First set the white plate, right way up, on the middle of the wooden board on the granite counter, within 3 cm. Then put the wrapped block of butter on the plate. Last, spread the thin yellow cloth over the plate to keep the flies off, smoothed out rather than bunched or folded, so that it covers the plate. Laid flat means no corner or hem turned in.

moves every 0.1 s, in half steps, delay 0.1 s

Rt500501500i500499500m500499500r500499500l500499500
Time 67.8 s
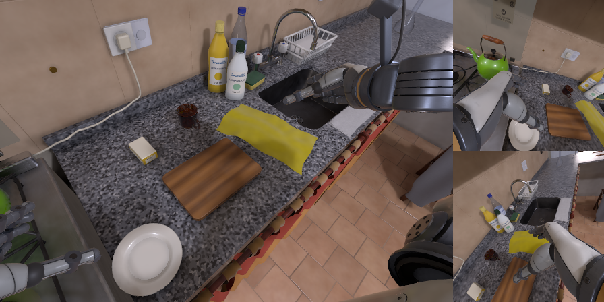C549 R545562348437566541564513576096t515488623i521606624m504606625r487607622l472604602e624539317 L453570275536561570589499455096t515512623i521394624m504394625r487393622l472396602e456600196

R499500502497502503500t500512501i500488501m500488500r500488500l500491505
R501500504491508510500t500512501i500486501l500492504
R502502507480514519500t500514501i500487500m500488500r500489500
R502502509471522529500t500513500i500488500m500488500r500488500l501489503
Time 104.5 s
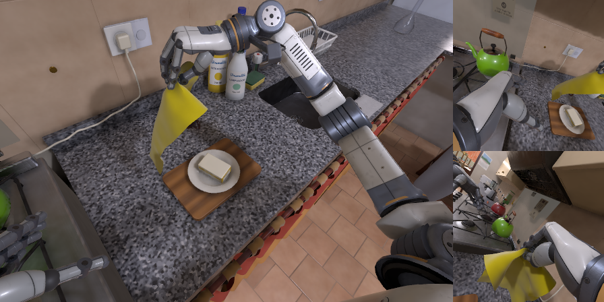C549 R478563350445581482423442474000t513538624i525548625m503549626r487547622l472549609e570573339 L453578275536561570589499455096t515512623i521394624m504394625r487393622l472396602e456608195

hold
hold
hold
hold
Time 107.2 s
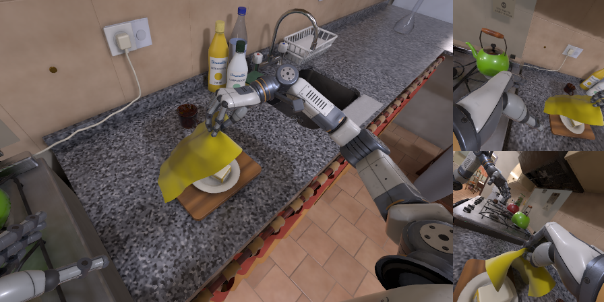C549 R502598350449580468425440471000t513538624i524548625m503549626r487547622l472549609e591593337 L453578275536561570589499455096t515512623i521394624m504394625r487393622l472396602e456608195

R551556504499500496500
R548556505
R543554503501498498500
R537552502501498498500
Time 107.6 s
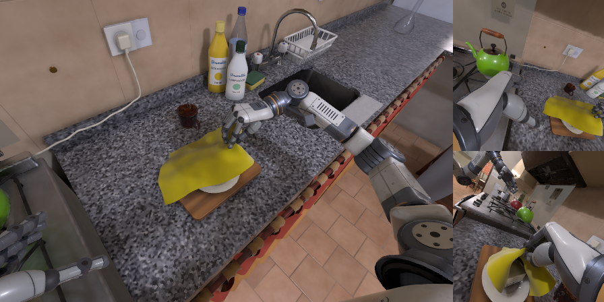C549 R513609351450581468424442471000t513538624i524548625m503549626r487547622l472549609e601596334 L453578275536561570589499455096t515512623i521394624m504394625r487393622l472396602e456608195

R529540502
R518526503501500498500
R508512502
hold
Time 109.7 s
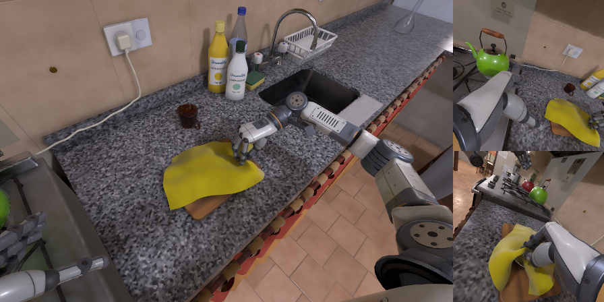C549 R522627351471591470413462470000t513539624i523551626m504552626r487552623l471554610e605596333 L453578275536561570589499455096t515512623i521394624m504394625r487393622l472396602e456608195

R508498502t501471501i499529500m500528500r500525499
R508498502t500482500i498520498m500518499r501513498
R508498500i499507498r501506498l502506498
R508498500t500499500r501503499
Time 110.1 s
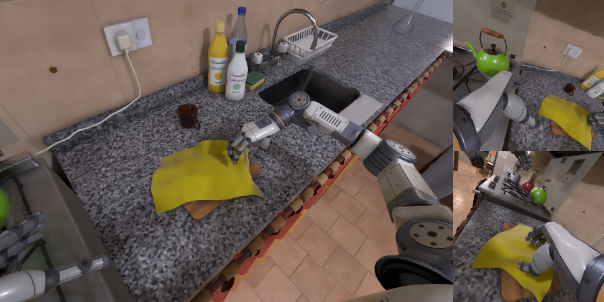C549 R524626351471591470413462470055t515512624i521581626m504581626r487580622l472583610e606595332 L453578275536561570589499455096t515512623i521394624m504394625r487393622l472396602e456608195

R508498500
R508498500
R508498500
R508498500
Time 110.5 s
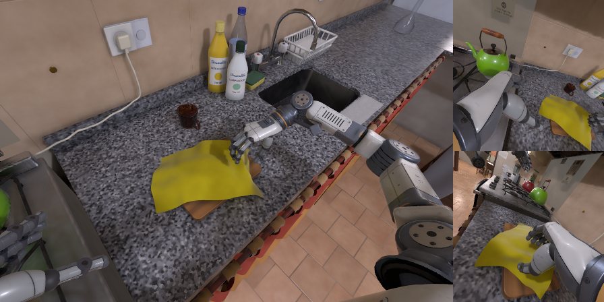C549 R526626351471591470413462470056t515511625i521582625m504582625r487583621l473585609e608595332 L453578275536561570589499455096t515512623i521394624m504394625r487393622l472396602e456608195

R508498500
R508498500
R508498502
R508498502
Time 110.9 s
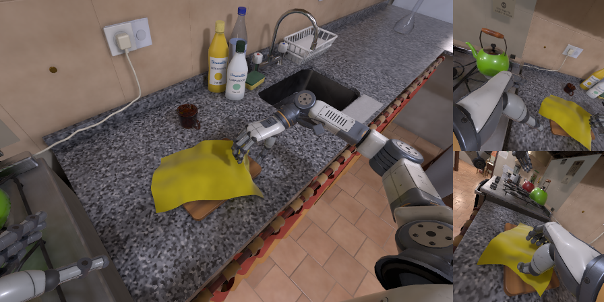C549 R527625351471591470413462470056t515511625i521582625m504582625r487583621l473585609e609594331 L453578275536561570589499455096t515512623i521394624m504394625r487393622l472396602e456608195

R508496500t500498500i500502500m500502500r500502500l500502500
R508488500
R509478505
R512458508
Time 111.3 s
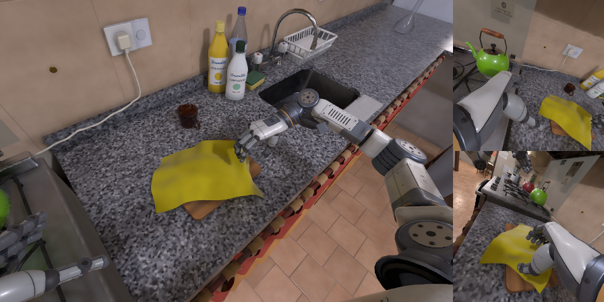C549 R529624352471591470413462470059t515510625i521584625m504584625r487584621l473587609e610593331 L453578275536561570589499455096t515512623i521394624m504394625r487393622l472396602e456608195

R520442512
R529432514
R538430519
R549432526
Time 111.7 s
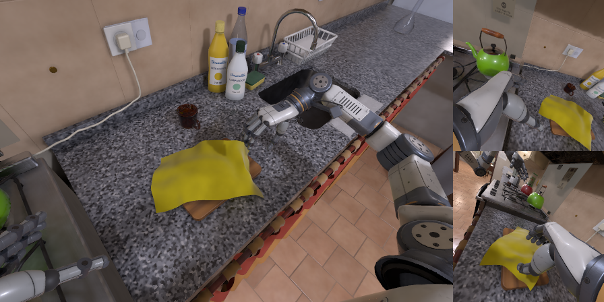C549 R536609355471591470413462470060t515509625i521584625m504584625r487585621l473587609e612588332 L453578275536561570589499455096t515512623i521394624m504394625r487393622l472396602e456608195

R558436530
R560442531e501472504
R556446530
R544460522
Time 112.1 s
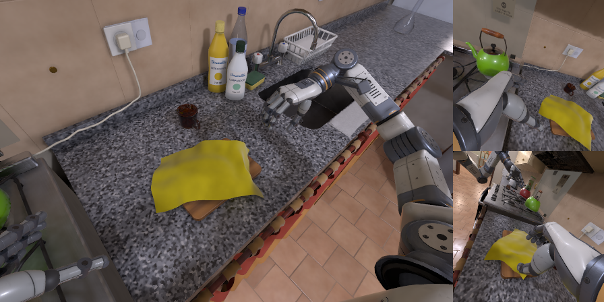C549 R548596362471591470413462470060t515509625i521584625m504584625r487585621l473587609e612583332 L453578275536561570589499455096t515512623i521394624m504394625r487393622l472396602e456608195

R527476514
R511488505
hold
hold
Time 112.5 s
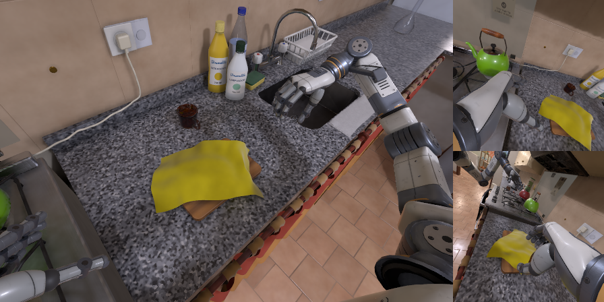C549 R552592363471591470413462470060t515509625i521584625m504584625r487585621l473587609e611582333 L453578275536561570589499455096t515512623i521394624m504394625r487393622l472396602e456608195

hold
R488506497501502498500t500512500i500488500m500488500r500488500l500487500
R475514491501506496500
R459524483503512490500t500511500i500488500m500488500r500488500l500488500
R442532478504516486500t500510500i500488500m500488500r500488500l500488500
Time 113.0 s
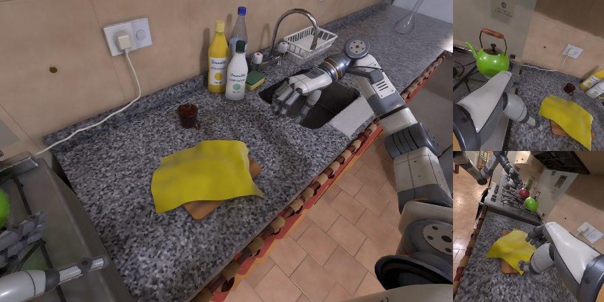C549 R549594363472591471411464471042t515518625i521575625m504575625r487575622l473577609e612582333 L453578275536561570589499455096t515512623i521394624m504394625r487393622l472396602e456608195

R431538473504518485500t500510500i500495500m500495500r500493500l500495500
R427540472504520485500t500504500i500494500m500494500r500495500l500495500
R425542471506520485500t500505500r500497500l500497500
R427540472506518485500t501510497i499493498m500496499
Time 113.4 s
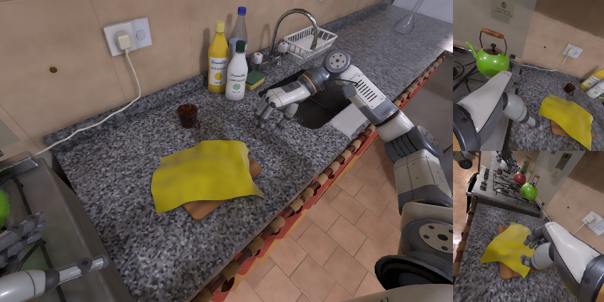C549 R535602357479595477405475482022t515528625i521565626m504566625r487565622l473568609e612584332 L453578275536561570589499455096t515512623i521394624m504394625r487393622l472396602e456608195

R425540471504518485500t500503500i500499500m500499500
R425540471504520485500
R431540473506520487500e466506511
R438542477505516489500
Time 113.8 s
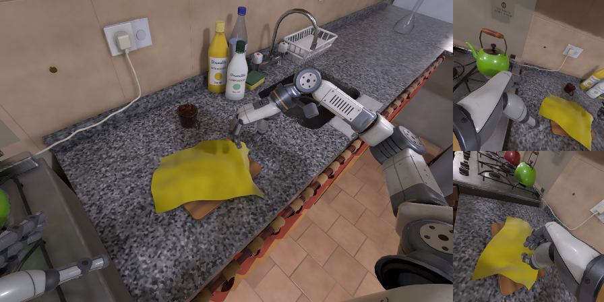C549 R520611351488598483401487495015t515533624i521562625m504563625r487563622l473565609e605587335 L453578275536561570589499455096t515512623i521394624m504394625r487393622l472396602e456608195

R451546482505512491500
R466550489502506494500
R481550495501502498500
R488550499
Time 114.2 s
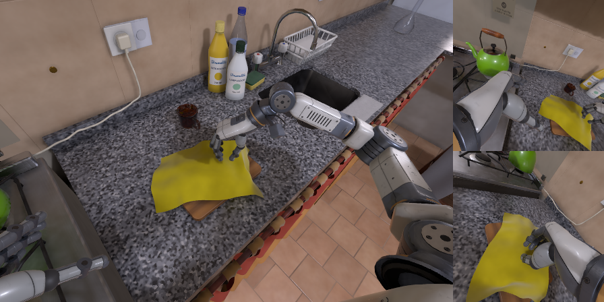C549 R509621347494599486400495504016t515532625i521563626m504563626r487563622l473565609e598589336 L453578275536561570589499455096t515512623i521394624m504394625r487393622l472396602e456608195

R494542500
R498532501
R500520500
R500512500
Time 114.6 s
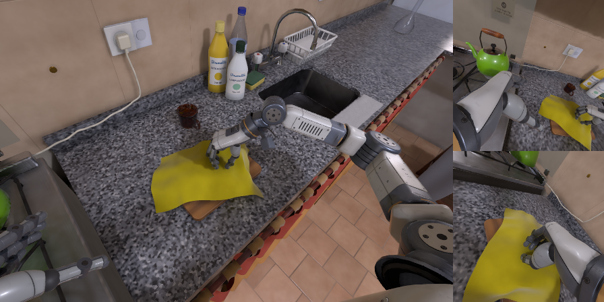C549 R507630347494599486400495504016t515531625i521563626m504563626r487563622l473565609e597593336 L453578275536561570589499455096t515512623i521394624m504394625r487393622l472396602e456608195

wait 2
R502506501
R500504500
Rt500499500
R496504501
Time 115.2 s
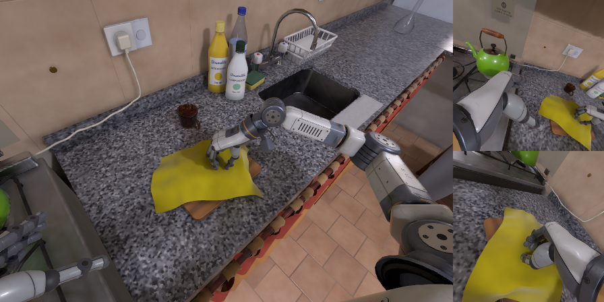C549 R507630347494599486400495504016t515532625i521563626m504563626r487563622l473565609e597593336 L453578275536561570589499455096t515512623i521394624m504394625r487393622l472396602e456608195

R491504504t500499499
R486504506
R484504506
R484502506
